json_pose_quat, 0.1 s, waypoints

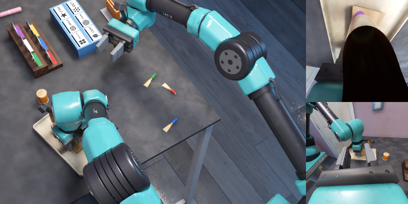R 743 -65 211, -24 97 3, 97 24 1, 39. L 677 137 16, 1 0 -100, 2 -100 0, 40. Camera 43 488 1367, 36 -39 -85, -70 -72 4
{"right": {"position": [0.743, -0.065, 0.211], "rotation": [0.564, -0.425, -0.551, -0.444], "gripper": 0.039}, "left": {"position": [0.677, 0.137, 0.016], "rotation": [0.001, -1.000, -0.008, -0.003], "gripper": 0.040}}

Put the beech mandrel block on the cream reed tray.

{"right": {"position": [0.742, -0.065, 0.211], "rotation": [0.563, -0.427, -0.549, -0.447]}, "left": {"position": [0.677, 0.137, 0.017], "rotation": [0.001, -1.000, -0.003, -0.004], "gripper": 0.057}}
